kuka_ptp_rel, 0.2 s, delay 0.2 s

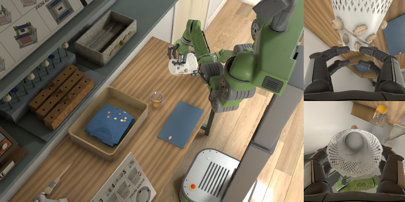R joints 50 -10 57 3 137 -135 170, 437 -246 161, 57 81 14, -74 58 -35, 112, tips 18 -64 147, 18 64 147, -18 64 147, -18 -62 147. L joints -48 18 59 24 22 -122 54, 504 -150 230, 28 21 -94, -82 55 -12, 20, tips 19 18 130, 18 -18 131, -18 -18 131, -18 18 130. Torso joints 820. Base. Camera -22 1138 1606, 28 -55 -78, -87 -49 3

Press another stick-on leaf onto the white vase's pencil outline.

R: PTP_REL {A1 0.00, A2 -0.06, A3 0.06, A4 0.01, A5 0.00, A6 0.00, A7 0.01}
R: GRIP(97.0)
L: PTP_REL {A1 0.05, A2 -0.41, A3 0.26, A4 0.16, A5 -0.01, A6 0.03, A7 -0.06}
L: GRIP(19.0)
